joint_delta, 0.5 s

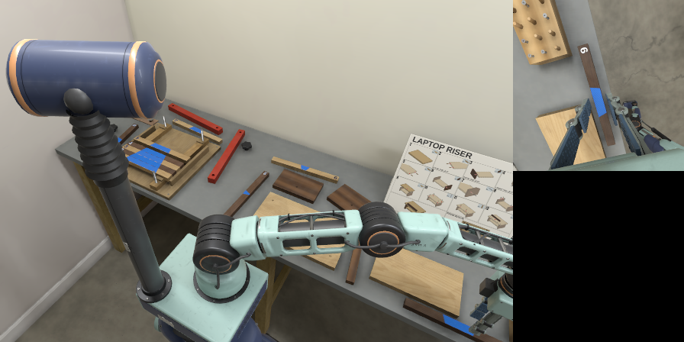R joints 63 70 -14 35 13 76 19, 304 -641 85, 0 0 -100, -100 0 0, 36. Torso joints 401. Base. Camera -329 -290 991, 64 35 -68, 49 -87 2

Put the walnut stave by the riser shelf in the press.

R500516501493501491502500 B500500500
